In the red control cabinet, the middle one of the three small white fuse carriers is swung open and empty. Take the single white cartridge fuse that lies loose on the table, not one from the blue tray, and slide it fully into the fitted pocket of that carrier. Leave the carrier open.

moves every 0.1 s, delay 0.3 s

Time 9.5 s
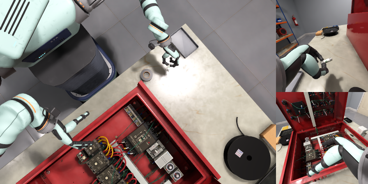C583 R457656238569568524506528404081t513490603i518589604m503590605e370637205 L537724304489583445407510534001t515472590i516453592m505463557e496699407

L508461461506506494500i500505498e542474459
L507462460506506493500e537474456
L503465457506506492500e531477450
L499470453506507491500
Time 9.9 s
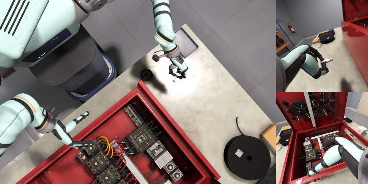C583 R457656238569568524506528404081t513490603i518589604m503590605e370637206 L542708287493589455411515543001t515472590i516454592m505463555e516689390

L493476449506508490500e523472445
L488483447506507489500e521457445
L485489446506507488500e515446444
L482494447506507488500e506445440
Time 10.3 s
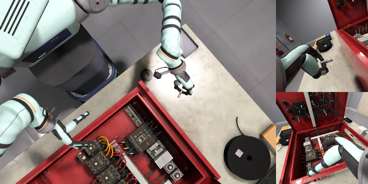C583 R457656238569568524506528404081t513490603i518589604m503590605e370637206 L542696267501593464418521554001t515472590i515454592m505462555e529677368

L481497448507507488500e498452438
L480499448507508488500e490463436
L479504448508509486500e483471436
L478510449508509485500e476479436
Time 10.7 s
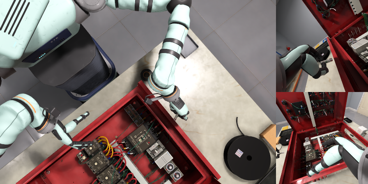C583 R457656238569568524506528404081t513490603i518589604m503590605e370637206 L536693244515595474428529563001t515472590i515454592m505462555e532654343

L479523456507508486500e471486440
L481534464505507487500e467491445
L484541475504506489500e466496451
L487543485504506490500e467501459
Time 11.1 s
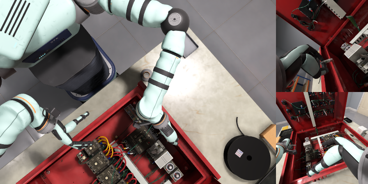C583 R457656238569568524506528404081t513490603i518589604m503590605e370637206 L530698223533593483443534574001t515472590i515454592m505462555e523643317

L491536492503505492500e473505469
L494524496502503495500e480507479
L496512499e489506489
Lt501498500i501503498
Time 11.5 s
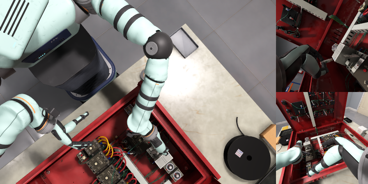C583 R457656238569568524506528404081t513490603i518589604m503590605e370637206 L526715214546587485454538580001t515472590i515454592m505462555e509641299

Lm500500501
hold
Lm500501502
L499499501t500497499
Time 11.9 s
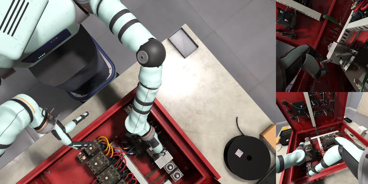C583 R457656238569568524506528404081t513490603i518589604m503590605e370637206 L525719214547587485456538581002t515473591i516454592m505462555e507642297

L499499502
hold
L500499502
hold
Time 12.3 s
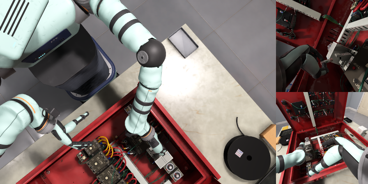C583 R457656238569568524506528404081t513490603i518589604m503590605e370637206 L525719214547587485456538581001t515473591i516454592m505463557e507642297

hold
hold
L497502500497500500500e489498491
L497504498494499500500e481496485
L497503497e485500488
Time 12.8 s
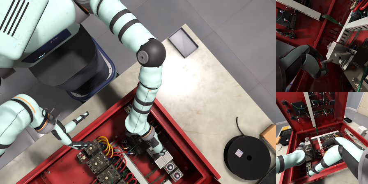C583 R457656238569568524506528404081t513490603i518589604m503590605e370637206 L525719214547587485456538581001t515473591i516454592m505463557e507642297

L496504497
L496504497
L497503498
L497502499
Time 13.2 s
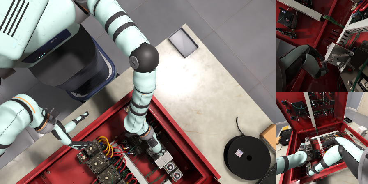C583 R457656238569568524506528404081t513490603i518589604m503590605e370637206 L523722212547586481455542579001t515473591i516454592m505463557e501641292

L497502499499500500500
L497502500
L498501502
L498500503501501500500
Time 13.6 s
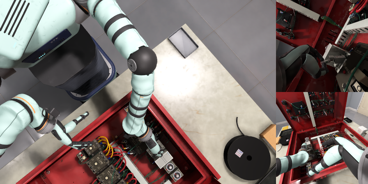C583 R457656238569568524506528404081t513490603i518589604m503590605e370637206 L522724211547586481455542579001t515473591i516454592m505463557e500643291

L498500503502501501500
L499500500505503502500
L500500498508504503500
L500499499505503502500
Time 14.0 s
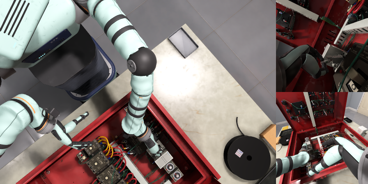C583 R457656238569568524506528404081t513490603i518589604m503590605e370637206 L521725212547586482455541579001t515473591i516454592m505463557e500643291

hold
hold
hold
hold
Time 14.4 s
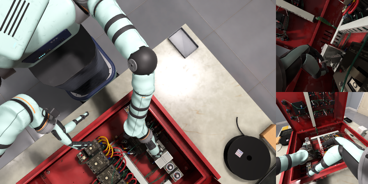C583 R457656238569568524506528404081t513490603i518589604m503590605e370637206 L521725211544589486458534584001t515473591i516454592m505463557e500643291

L500498502501500500500
L501498502
hold
hold
hold
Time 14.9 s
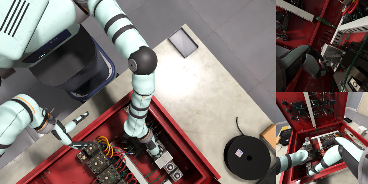C583 R457656238569568524506528404081t513490603i518589604m503590605e370637206 L522725211544589487458533584001t515472591i516454592m505463557e500643291

L500499500504502501500
L500500497509504503500
L500501496509505504500
L500502497507504503500
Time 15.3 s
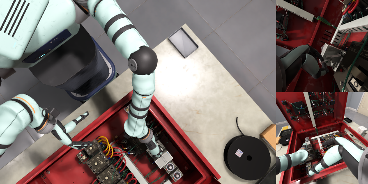C583 R457656238569568524506528404081t513490603i518589604m503590605e370637206 L522725211543590488459531586001t515472591i516454592m505463557e500643291

L500500499504502502500
hold
hold
Lt501498499i500502499
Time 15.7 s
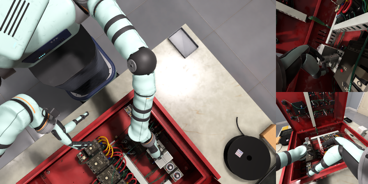C583 R457656238569568524506528404081t513490603i518589604m503590605e370637206 L522726209538592496462519591001t515473591i516454591m505463557e500643291

Lt500499500i500501500
L500499502t500501500i500499500
Lt500501500i500498500
L500499501t500502500i500498500
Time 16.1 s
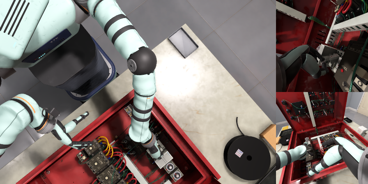C583 R457656238569568524506528404081t513490603i518589604m503590605e370637205 L522726209538592496462519591001t515473591i516454591m505463557e500643291

Lt500503499i500497500
Lt500504500i500495501
Lt500502500i500495501
Lt500500501i499496500
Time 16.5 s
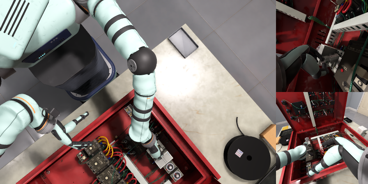C583 R457656238569568524506528404081t513490603i518589604m503590605e370637206 L522727209538592496462519591004t515475591i516453591m505463557e500643291

Lt500499500i500499500
Li499498500m500500503
L500497502t500499499m500500504
Lm500500504
hold
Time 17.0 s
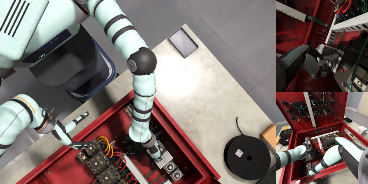C583 R457656238569568524506528404081t513490603i518589604m503590605e370637206 L522727209538592496462519591008t515476591i516448592m505463557e500643291

Lm500500502
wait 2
L503488505t499506500i499494500
L506476507t498511501i498489500
L506464507t498512501i498487500
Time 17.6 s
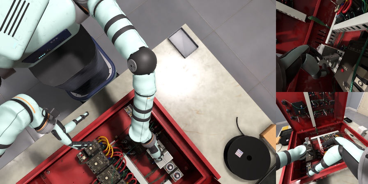C583 R457656238569568524506528404081t513490603i518589604m503590605e370637206 L522726209538592496462519591008t515475590i515446592m505464562e500643291

L505456507t498509500e507475512
L504453505e509478515
L503454504t500502500
L502462503
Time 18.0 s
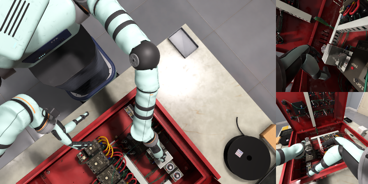C583 R457656238569568524506528404081t513490603i518589604m503590605e370637206 L524715211538592496462520591025t513487591i513434592m505464562e503632296

L501472503
L501485502
L500494501
hold
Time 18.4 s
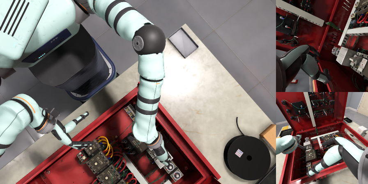C583 R457656238569568524506528404081t513490603i518589604m503590605e370637206 L525697213538592496462519591029t513489591i513432592m505464562e504623301

hold
hold
hold
hold
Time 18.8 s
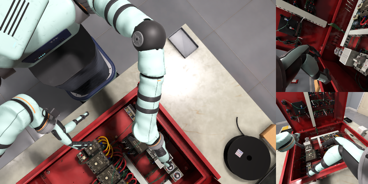C583 R457656238569568524506528404081t513490603i518589604m503590605e370637206 L526695213538592496462519591029t513490591i513432592m505464562e504622301

hold
hold
hold
hold
